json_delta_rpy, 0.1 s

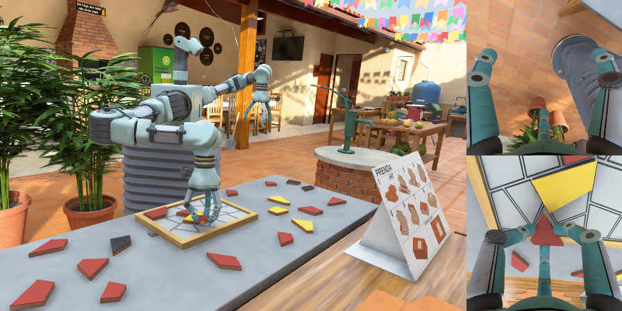R 241 -574 54, 4 -8 -100, 90 43 0, 32, tips 0 -24 146, 22 12 146, -20 13 146. L 390 279 253, 0 0 -100, 26 -97 0, 142, tips 0 82 147, 71 -41 147, -71 -41 147. Base. Camera 370 -1457 454, -6 97 -23, 100 8 6

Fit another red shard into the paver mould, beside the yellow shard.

{"right": {"grip": 0.12}}
